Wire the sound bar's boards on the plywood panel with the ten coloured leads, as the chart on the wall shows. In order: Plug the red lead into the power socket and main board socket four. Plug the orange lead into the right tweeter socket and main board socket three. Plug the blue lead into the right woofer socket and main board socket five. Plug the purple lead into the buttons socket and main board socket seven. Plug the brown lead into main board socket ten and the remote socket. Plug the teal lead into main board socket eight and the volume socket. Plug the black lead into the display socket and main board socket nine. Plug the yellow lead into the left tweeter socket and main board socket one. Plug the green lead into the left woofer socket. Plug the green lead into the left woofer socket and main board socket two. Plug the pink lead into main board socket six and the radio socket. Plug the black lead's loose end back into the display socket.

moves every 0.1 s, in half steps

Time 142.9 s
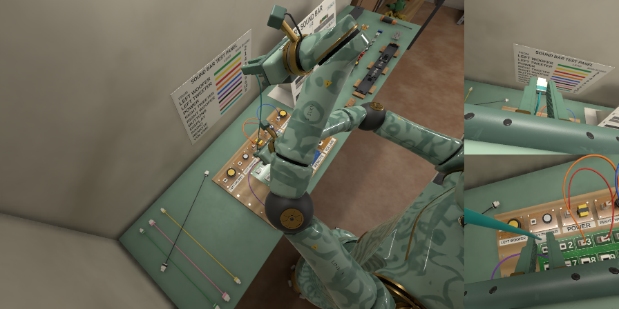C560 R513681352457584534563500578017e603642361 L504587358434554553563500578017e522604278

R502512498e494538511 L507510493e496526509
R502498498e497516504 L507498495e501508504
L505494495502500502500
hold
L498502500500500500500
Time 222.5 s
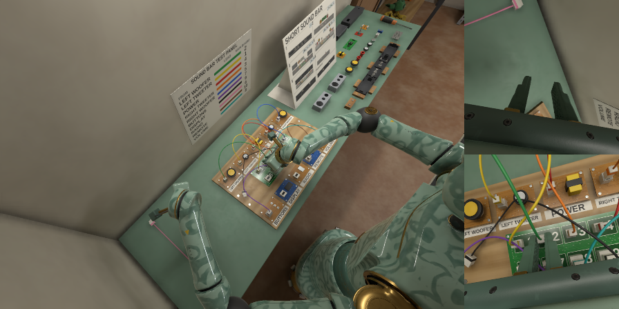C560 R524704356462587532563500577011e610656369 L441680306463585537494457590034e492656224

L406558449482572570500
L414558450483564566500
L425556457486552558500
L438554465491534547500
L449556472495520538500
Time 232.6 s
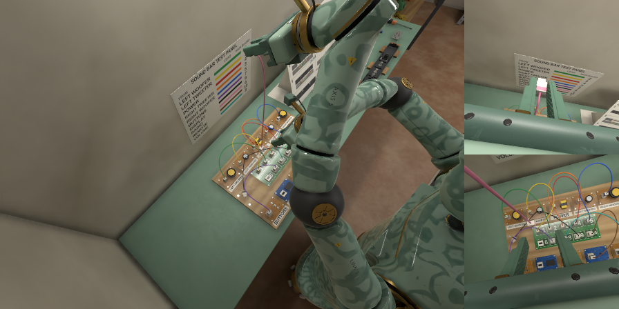C560 R529648348461587531563500578044e610621365 L506573357434553553563500578017e533596279

hold
hold
hold
hold
hold
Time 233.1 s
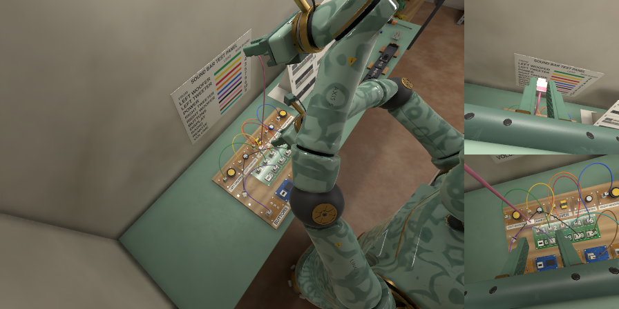C560 R529648348461587531563500578044e610621365 L506573357434553553563500578017e533596279

hold
R494510497502500502500
R486526497
R473546495
R462558497
R459562500502498502500
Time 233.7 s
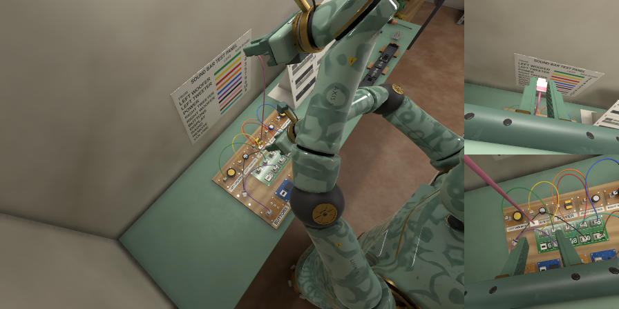C560 R524657347461586532563500578044e606627364 L506573357434553553563500578017e533596279

R462556509
R469540514
R477526516
R486512509
R493504505
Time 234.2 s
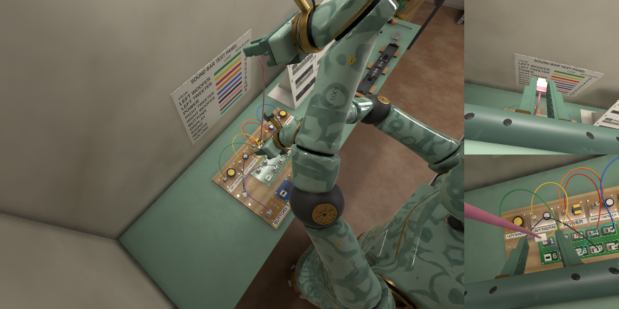C560 R516667350460586532562500578044e602634362 L506573357434553553563500578017e533596279

hold
hold
R502498500500500500460
R502498500500500500460
R500498498500500500467
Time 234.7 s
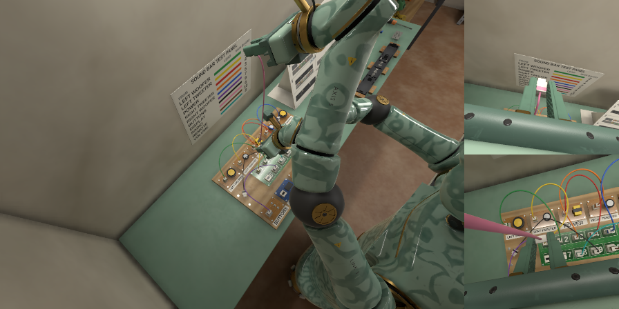C560 R516667351460586532562500578017e602635362 L506573357434553553563500578017e533596279

hold
hold
hold
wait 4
R502500500 L501516496508496491500
R504500501 L501538496516492479500e456518485
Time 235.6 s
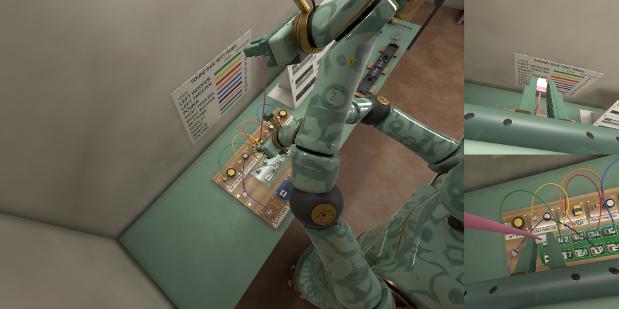C560 R516667351460586532562500578017e602635362 L506574357434553554562497579017e531597278

R511502506 L501572496530488461500
R522502511 L503598494541482447500
R539506520 L503618494547478436500
R550508526 L503624496550478430500
R557508530500502498500 L505626495553476429500
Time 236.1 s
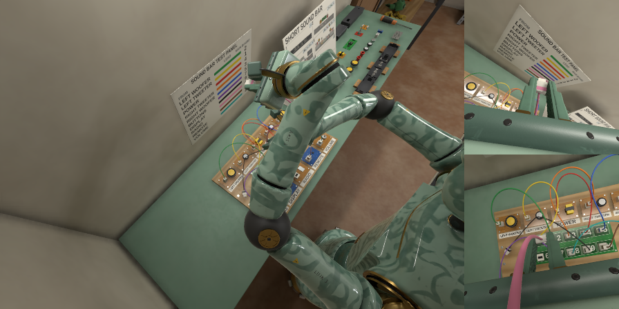C560 R523668355459586532562500578017e609635368 L506599356451557566535444575017e509614269

R557508530 L504626493552474431500
R557506530 L506624491548470432500
R559508530498500498500e548512534 L508620489542462433500
R559508532 L515612487533450435500
R559508532 L518608483523440435500
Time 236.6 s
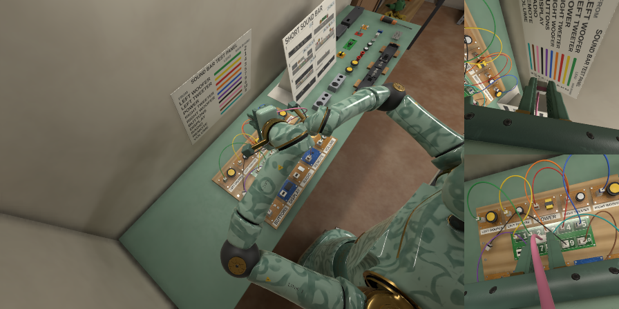C560 R538671362461586532562500578017e622638378 L507631354461553575470415544017e497638259

R559508530 L518604481517436436500
R557508530500502498500 L518604481515434436500
R555508529 L520602481515434436500
R555510529 L520600481515434436500
R548516524498500498500 L522596480514434438500
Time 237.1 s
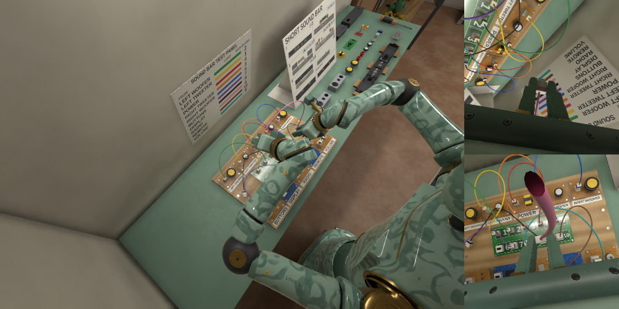C560 R553673371461586532563499578017e637640385 L512659350456567560415447497017e497646260

R539522518 L525588478514432440500
R522520511 L530568471512434449500
R511514504 L537546467510436457500
R504508499 L544526464509438465500
L546518462506440471500
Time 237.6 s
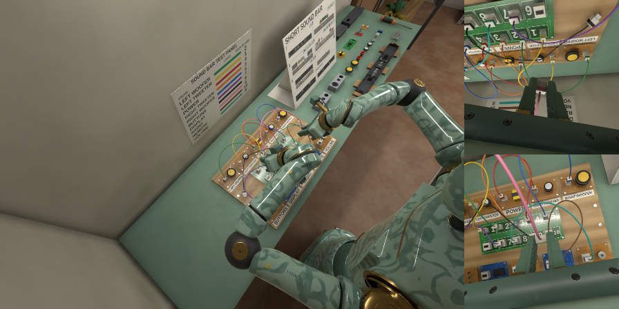C560 R558678373462587532563499578017e643643386 L520675342458580543419489442017e499646264

L539526467504450478500
L527542475503464484500
L515564487502480490500
L507578495e500556500
L502580498e502566498
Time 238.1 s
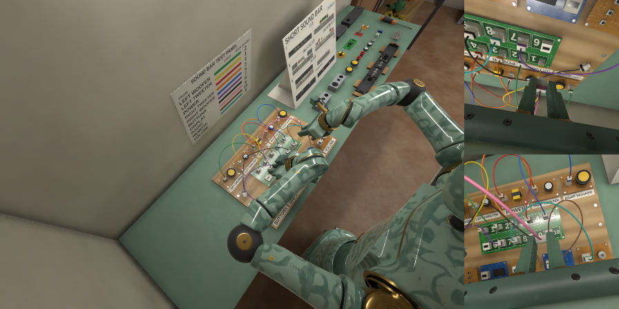C560 R558678373462587531563499578017e643643386 L527689337458584533438500422017e500647266

L502572498
L500556498500500500500
L500540498
L500526498
L502514498
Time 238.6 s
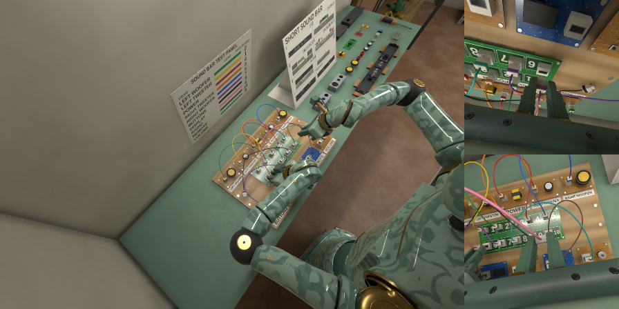C560 R558678373462587531563499578017e643643386 L527703337458584533438500422017e501658266

L502504500
hold
L500500498
hold
hold
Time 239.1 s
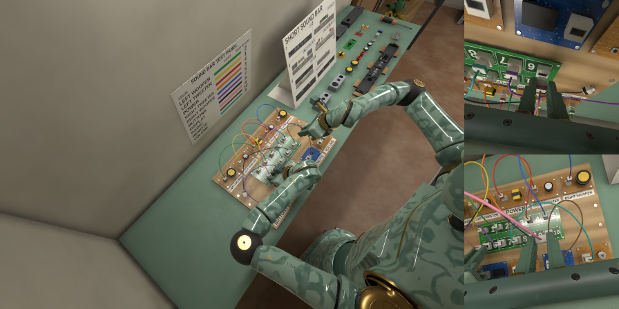C560 R558678373462587531563499578017e643643386 L527703337458584534438500422017e501658265

hold
L500502500502500502500
L500504500505500505500
L500508500
L500512500504500503500
L500516500
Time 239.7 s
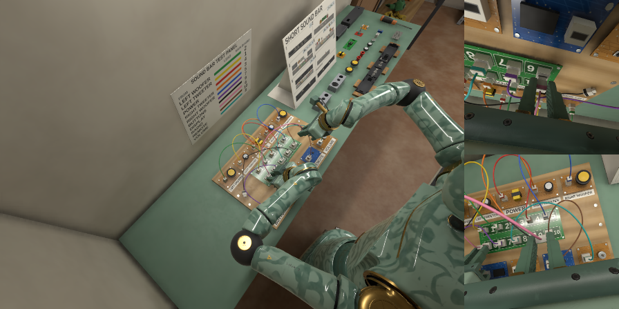C560 R558678373462587531563499578017e643643386 L526705337456582536438500422017e501660265

L500518500
L498522500
L498528502
L498522502
L500512500
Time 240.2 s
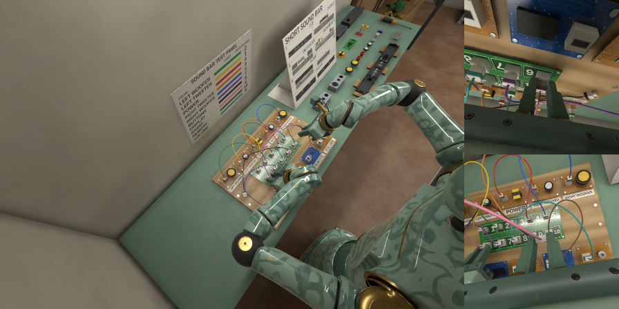C560 R559678373462587532563499578017e643643386 L526707337455581537438501422017e501662265

L500506500
L500500498
hold
hold
hold
hold
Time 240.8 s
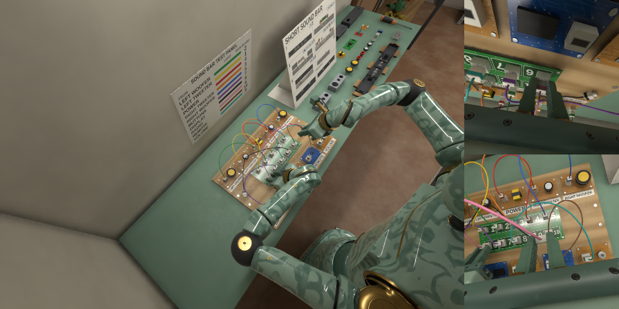C560 R558678373462587532563499578017e643643386 L526707337456582536438501422017e501662265

L502500498500500500515
hold
L500498500
hold
L500496498
L505488495
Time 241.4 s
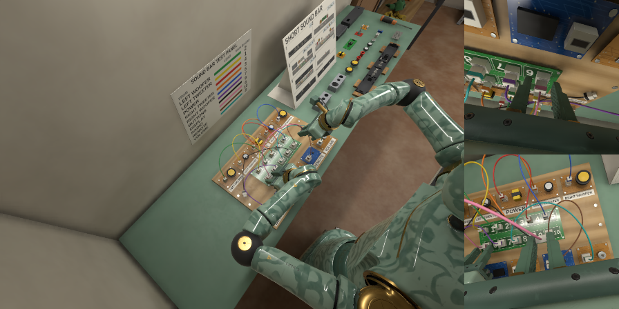C560 R558678373462587531563499578017e643643386 L527707337456582536438501422032e501662265

L512478490
L521458486
L524436480
L518418479496502499500
L506410481493506496500
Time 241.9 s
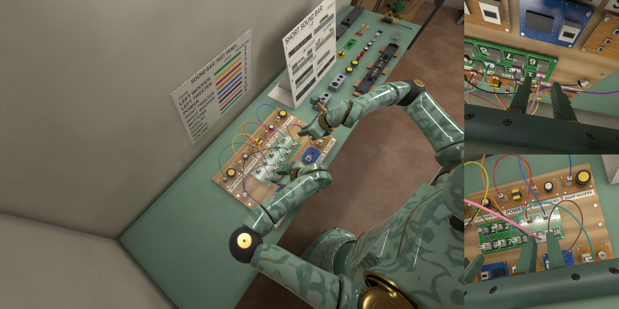C560 R558678373462587531563499578017e643643386 L531695333456582536437500422032e500651266

R499502496 L480424478482514490500
R499506485 L455446471469524484500e475480450
R496520460 L434470465458534475500
R492534437 L422486462452540472500
R490546416 L416494459451544470500
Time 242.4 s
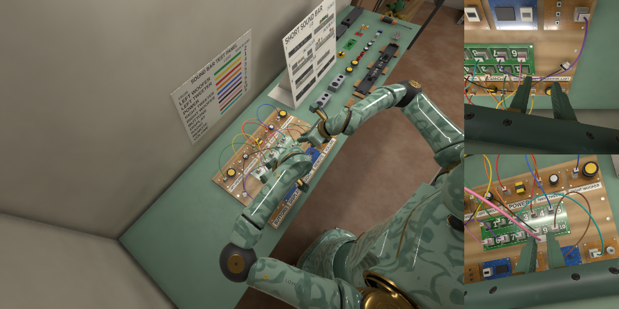C560 R557682366462587532563499578017e639644385 L519682326477596518420492441032e495645255

R490554406e443520481 L416502459451544470500
R493560411e443528479 L414512459450544472500
R495564422e447532477 L418522459450542472500e507482518
R497558440e461532480 L433536466460536478500e508482524
R500548457 L450550476471526484500e509500526
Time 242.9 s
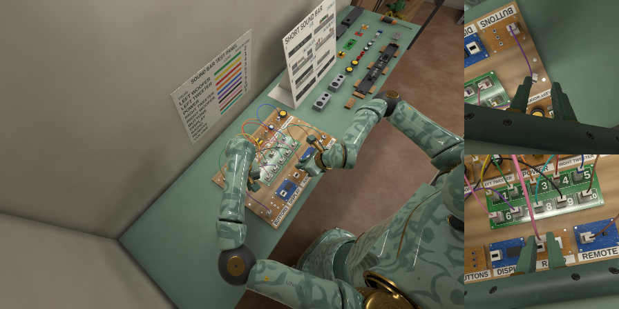C560 R555698345462587532563499578017e626650380 L498687316503598479403498478032e495642255

R503536474 L472568484483516493500
R503526484 L491582492
R504514493 L502582498
R503506496 L506570499500500502500
L514550501
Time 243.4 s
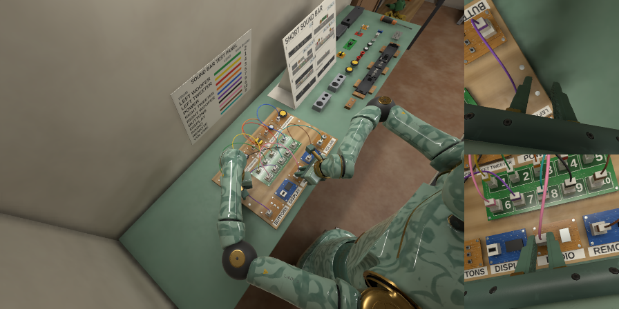C560 R556704341462587531563499578017e624654378 L494706314505596471401501485032e497653257

L520534502
L526516505
L528506503
L524500503
L516500501
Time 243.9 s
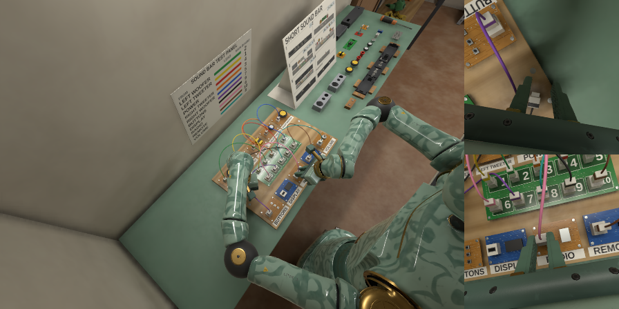C560 R556704341462587531563499578017e624654378 L500711315505596471401500485032e497656258

hold
hold
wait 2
R500502498 L501500506
R500508498 L499500514
R502514498 L497500524502500500500
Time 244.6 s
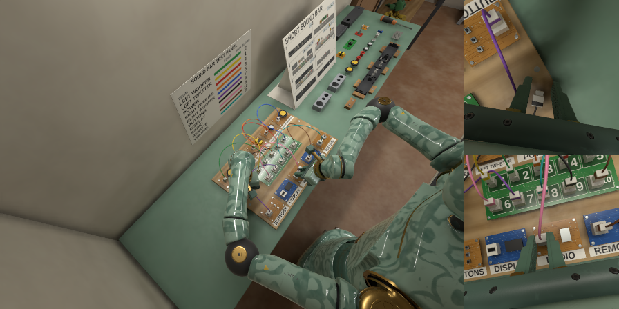C560 R556705341462587532563499578017e624655378 L501711316505596471401500484032e498656260

R502516498 L496500530
R500516500 L497502528502502500500
R498518500 L497504524e512514523
R498524502 L497508516e509514514
R498526502 L498510510
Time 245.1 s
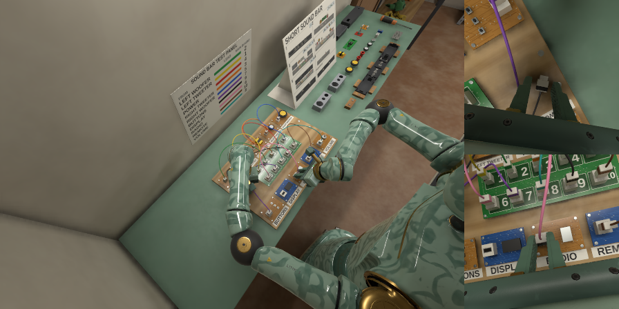C560 R556707341461586532563499578017e624657378 L500712323504596472401500485032e501658266

R500520502
R500510502 L500502502500500500468
R500506500
R500502500
R500500500
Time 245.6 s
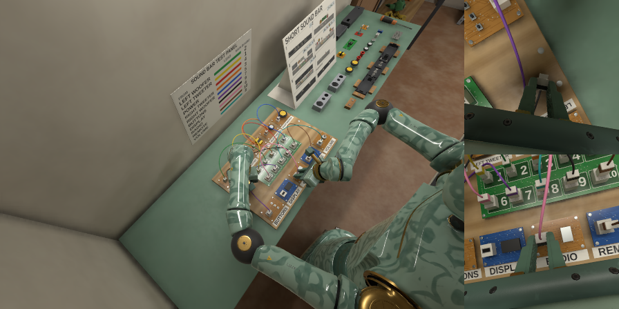C560 R556708341462587532563500578017e624658378 L500713323504596472401500485017e501659266

hold
hold
hold
hold
R500500500500500500515
hold
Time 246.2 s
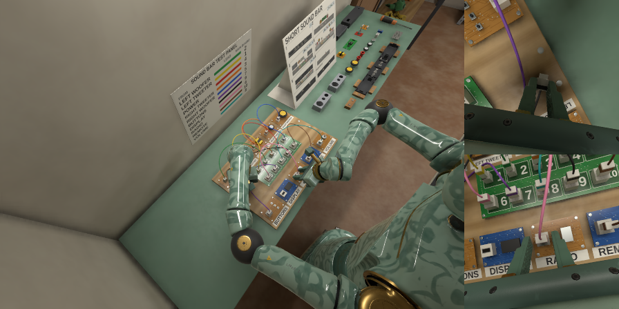C560 R556708341462587531563500578032e624658378 L500713323504596472401500485017e501659266

hold
hold
R503494496
R507488495
R512472490
R520452483
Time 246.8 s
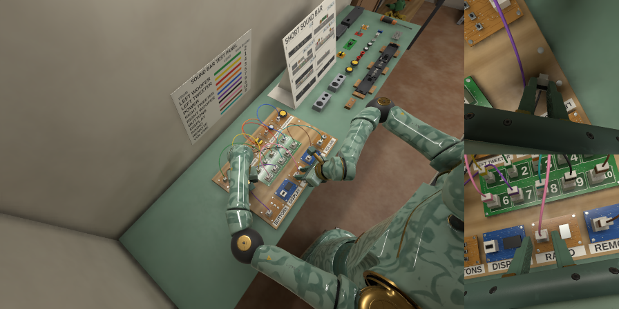C560 R558704340462587531563500578032e624655378 L500713323504596472401500485017e501659266

R522432482
R521416486
R520414500
R524422521e532442512
R532440545502500500528e557470523
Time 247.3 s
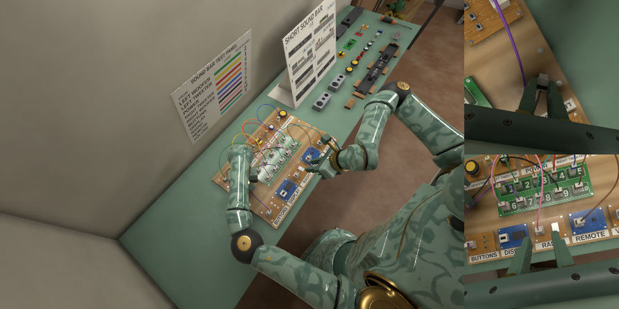C560 R563684341461587531563500578032e627638380 L500713323505596472401500485017e501659266

R537456569e578494530
R545466584
R547470591
R547470591502500502500
R544470586
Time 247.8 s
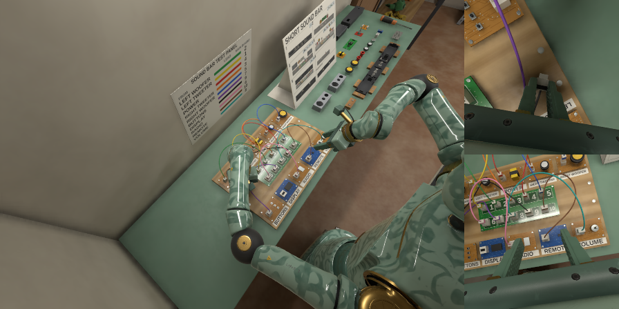C560 R575676363460586532563500578060e651639387 L500713323504596472401500485017e501659266

R537476570
R525484548502500500500
R513490525
hold
hold
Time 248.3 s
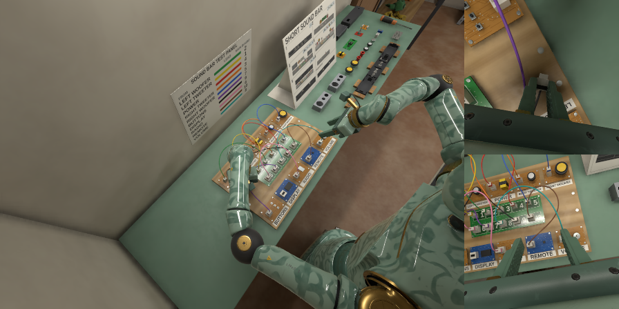C560 R580673372460586532562500578060e664641388 L500713323504596472401500485017e501659266

R500500500
hold
R500494498 L500494500
R502482498e505478495 L500480500502500500500e502470498
R503464496e510456490 L500464498e509446498
R503450496502500502500e511442486 L503448496e515434499
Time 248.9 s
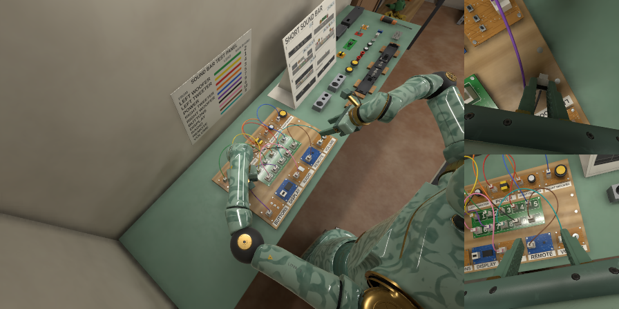C560 R580669372460586533563500578060e664636387 L499709323504596473401500485017e502653266

R503444496e509438485 L503442496e516434499
R500446498e509440485 L500446500e516438501
R500456498e507450487 L500458500e516452501
R500462498e506458489 L500462500e516460501
R500466500e504462489 L500466498e516464501
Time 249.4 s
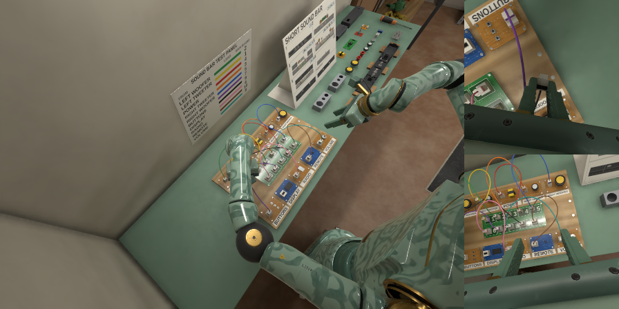C560 R580656372459585533563500578060e667622383 L500696323505596473401501485017e506638266

R500464500e504462489 L500464498e518464502
R500460498e504456489 L500460500e520460502
R500458500e504454489 L500458500e520460504
R500462500e504456489 L500464500e520464504
R500472500498500500500e504464491 L502474500e522472504
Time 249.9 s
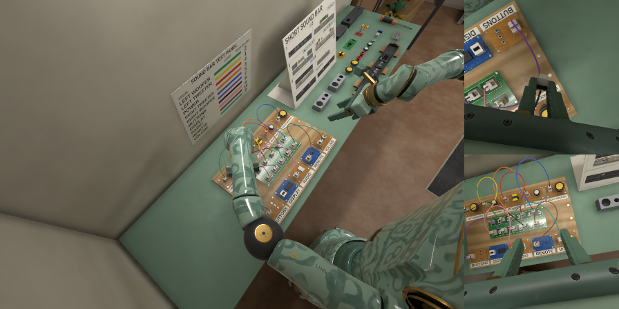C560 R580646372459585533563500578060e668610381 L500686323505596473401501485017e511628267

Re504476493 L500486500e517482505
hold
R500502500
L500500500
hold
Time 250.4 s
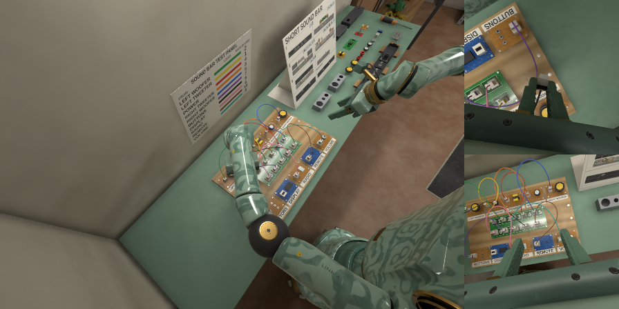C560 R579645372460586532562500578060e668608380 L499685323504596473401500485017e514626268

hold
hold
L506498499506498503500
L515500497513494507500
L526500493524488513500
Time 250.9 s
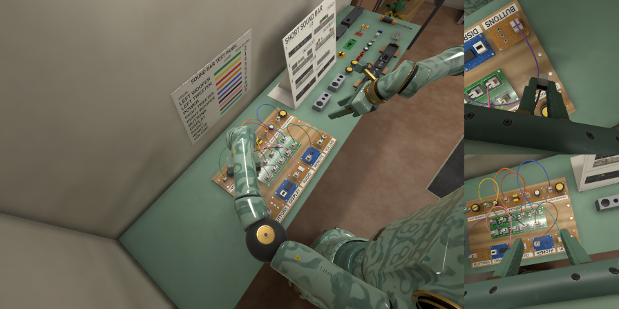C560 R579645372459586532563500578060e668608380 L501685323502597477401498484017e511626264

L536500491533482519500
L542500492539480522500
L544500492540480522500
L546500493540480522500
L548502493542480523500
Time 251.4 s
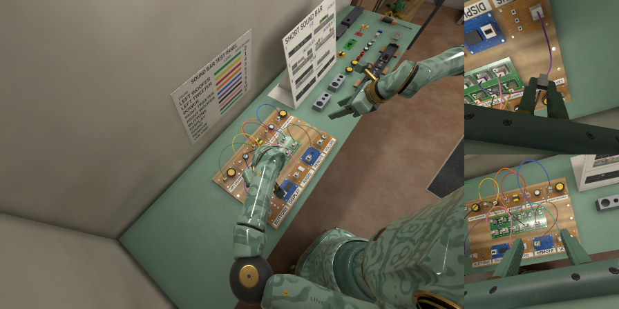C560 R579645372459586532562500578060e668608380 L511685321483598509408488464017e503628246

L548506495540482522500
L549510497540480522500
L551512500540480522500
L551514502542480525500e513550507
L550514504542480525500
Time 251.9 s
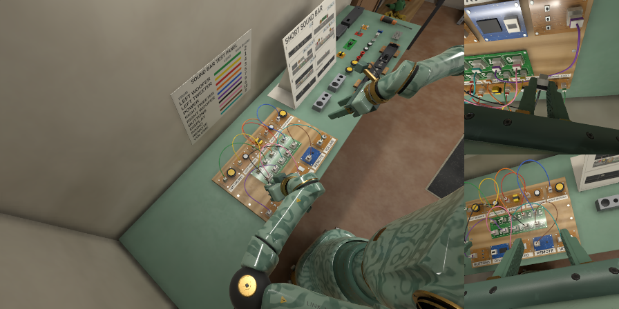C560 R580645372459586532563500578060e668608380 L524688321460583539419487443017e503636242

L550516504542480525500
L546520503540480522500
L543524500539480522500
L537530499537482521500
L531536500533484519500
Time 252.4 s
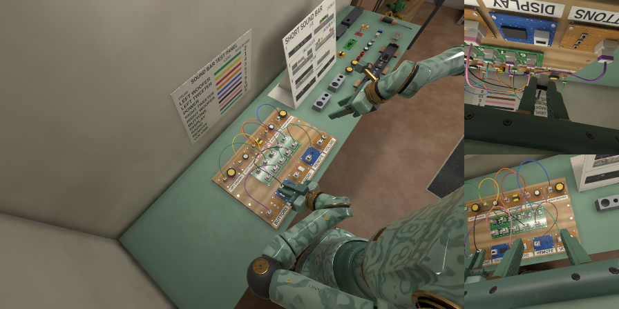C560 R580645372459586532563500578060e668608380 L535694322437555554432495426017e513655248

L523536498524490513500e546566493
L517532497517494509500e538554483
L509524498e525534485
L502516498504498503500e512518490
Le503506496
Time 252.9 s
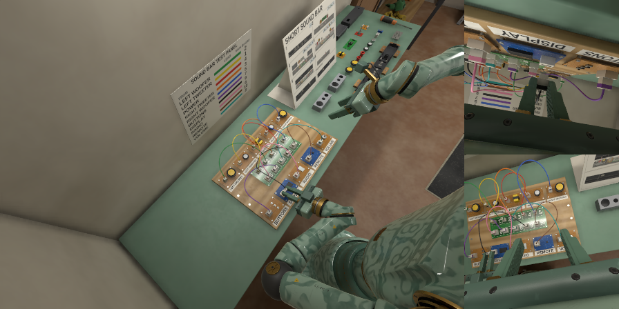C560 R580645372459586532563500578060e668607380 L539702321430543557437500422017e522667246

hold
hold
hold
L500502500
L498508500502500502500
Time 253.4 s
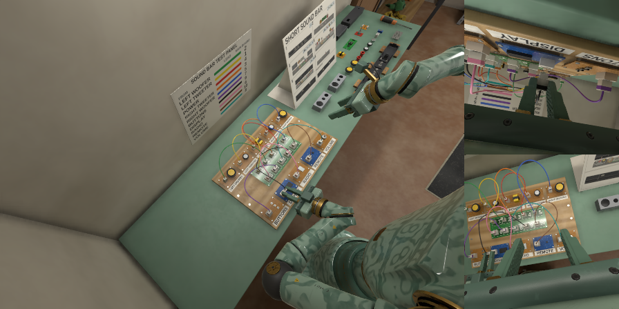C560 R580645372459586532563500578060e668607380 L539703322430543557437500422017e522667246

L500512498504502503500
L500514498
L500516498
L498516500
L500518500
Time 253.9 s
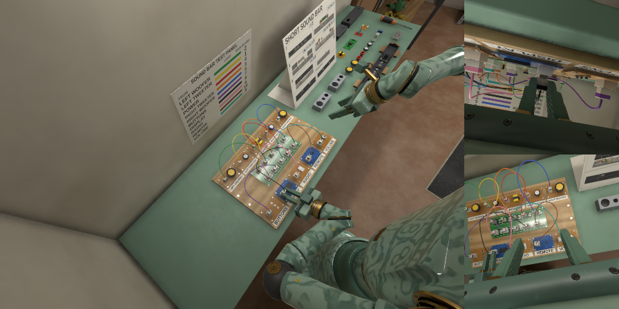C560 R580645372459585532563500578060e668607380 L539706321429540559437501423017e522668245

L498522500
hold
L498518500
L500512500
L500508498
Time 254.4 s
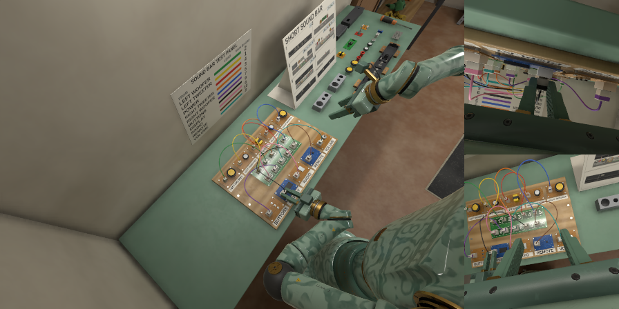C560 R580645372459586532563500578060e668608380 L539706321429539558437501423017e523668245

L500504498
L500504498498500498500
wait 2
L500508500
L498514500
L496520501
